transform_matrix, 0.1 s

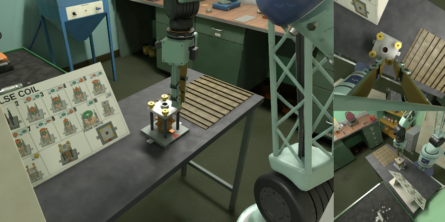R 492 -271 153, 0 0 -100, 12 -99 0, 34. Base. Camera 57 509 693, 44 -71 -55, -85 -53 0
matrix: 0.993 0.119 0.000 0.492 0.119 -0.993 0.000 -0.271 0.000 0.000 -1.000 0.153; gripper: 0.034
base: 0.000 0.000 0.000

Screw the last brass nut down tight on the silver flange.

matrix: 0.896 0.444 0.000 0.492 0.444 -0.896 0.000 -0.271 0.000 0.000 -1.000 0.153
